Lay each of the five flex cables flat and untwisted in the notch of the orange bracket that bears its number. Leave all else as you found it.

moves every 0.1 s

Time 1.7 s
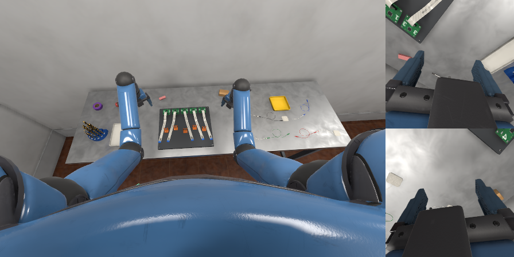C565 R555684368500600510430493571094e552639284 L425673364501600504419503442094e436635285

L500500500500500500460
L504500496501492499460
L510502490503480498460
L516505485504469497460
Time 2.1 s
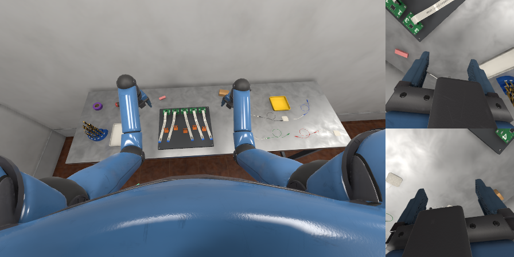C565 R555684368500600510430493571094e552639284 L428674361501600507433506426068e437637282

R500499499 L521508481504461496460
L524511478505456494464
L525515477505452492500
L526519476505449490500
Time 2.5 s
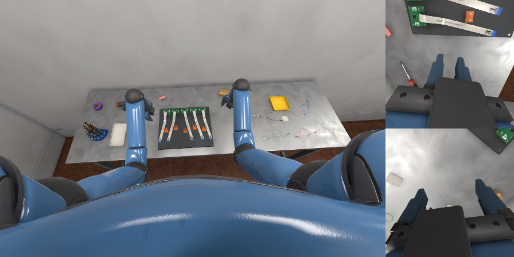C565 R555684368500600510430493571094e552639284 L439679351503599517496517401025e441644267

L527523475505448489500
L527525475505448487500
L527526475505449486500
L525527476504452485500
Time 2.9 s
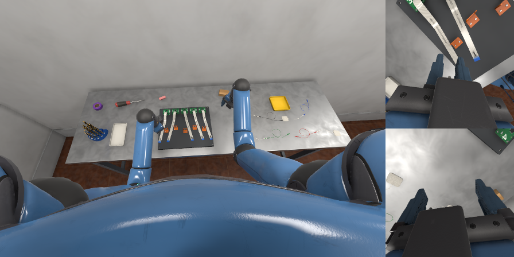C565 R555684368500600510430493571094e552639284 L451691340505596527569516430025e443648248

L523527478503456485500
L521525481503462486500
L517522484503468488500
L511515489502478491500
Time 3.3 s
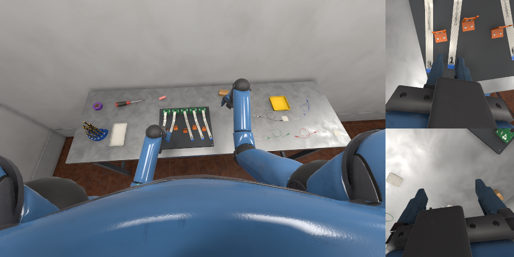C565 R555684368500600510430493571094e552639284 L459701332506594535597502477025e442648234

hold
L501501499500498499500
hold
L500500500
hold
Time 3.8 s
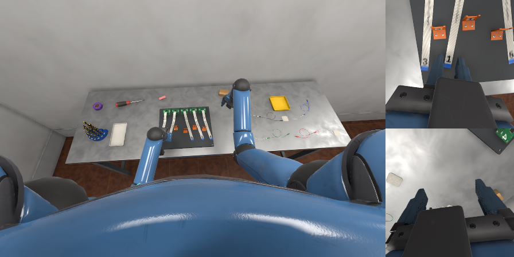C565 R555684368500600510430493571094e552639284 L459702332507593535598500481025e442648232

L501505503
L502515508
L502518509501501500500
L501515505
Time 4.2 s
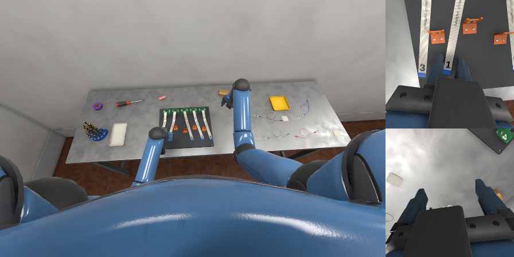C565 R555684368500600510430493571094e552639284 L460707335507593536598500481025e442648235

L500509501
hold
hold
hold
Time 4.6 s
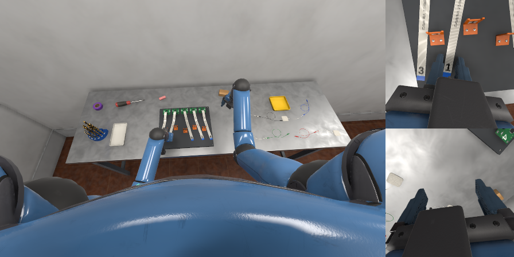C565 R555684369500600510430493571094e552639284 L460708335507593536598500480025e442648236

L500502500
L500501500499500500489
hold
hold
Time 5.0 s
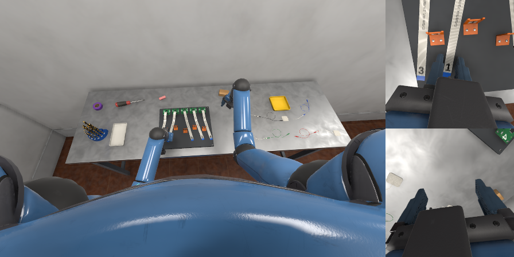C565 R555684368500600510430493571094e552639284 L460708335507593535598500480025e442648236

hold
L500499500
L500491500
L500480500
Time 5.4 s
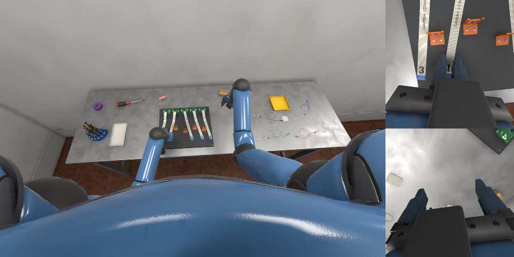C565 R555684368500600510430493571094e552639284 L460708335507593535598500480014e442648235

L499467498
L499459496
L502462496500498500500
L506470496500496500500
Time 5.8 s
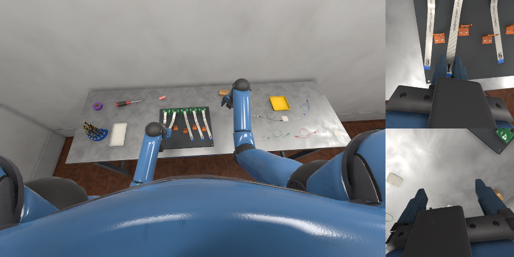C565 R555684368500600510430493571094e552639284 L460691334507593536598500482014e442648235

L514482497500491500500
L521493498500486500500
L523502499500486500500
L520508499500488500500
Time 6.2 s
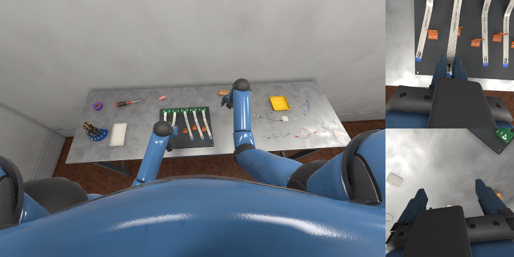C565 R555684368500600510430493571094e552639284 L467687333501593537600500497014e442648237

L511507499500493500500
L503502499
hold
hold
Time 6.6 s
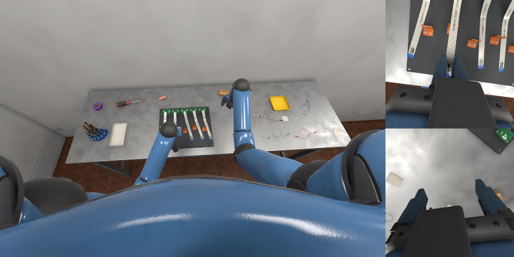C565 R555684368500600510430493571094e552639284 L471689332498593537600500505014e442648238

L500512501
L500525502
L500531502
L500532502
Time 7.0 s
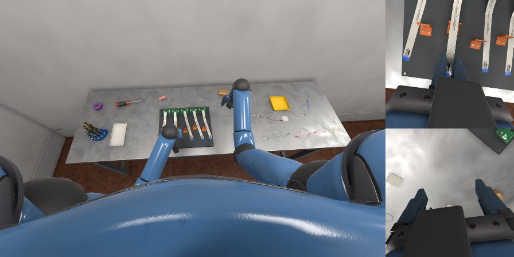C565 R555684368500600510430493571094e552639284 L471698333498593536600500505014e442648238

L500526502
L499517502501500500510
L500509501
hold
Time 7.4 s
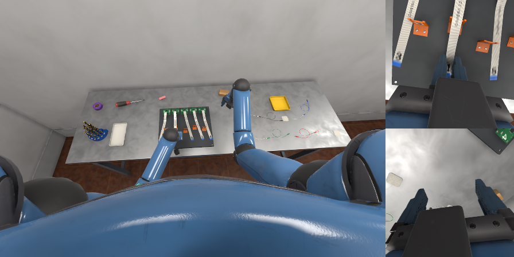C565 R555684368500600510430493571094e552639284 L471706334498593537600500505014e442648238

hold
hold
hold
hold
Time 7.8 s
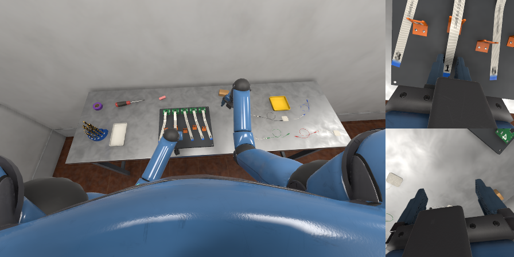C565 R555684368500600510430493571094e552639284 L471707334498593537600500505024e442648238

hold
hold
hold
L499498500
L497492500
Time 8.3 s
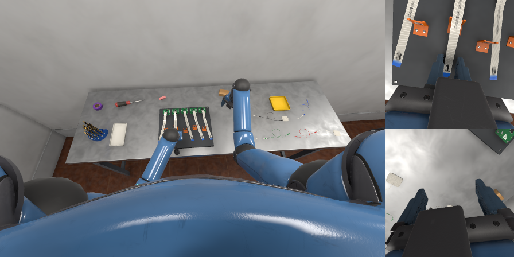C565 R555684368500600510430493571094e552639284 L471706334498593537600500505024e442648238

L494486500499501500500
L480487499499505500500
L466492499500508500500
L457499499500510500500
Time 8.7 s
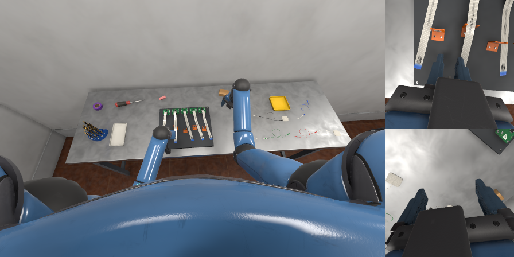C565 R555684368500600510430493571094e552639284 L460701334501593537600500496024e441648235

L455504499499511500500
L465510499499508500500
L479515500500505500500
L491516500
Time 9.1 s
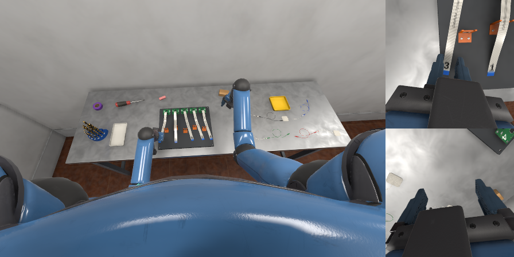C565 R555684368500600510430493571094e552639284 L447706334506593535599499485024e443648233

L497512500
L500506500500500501500
hold
hold
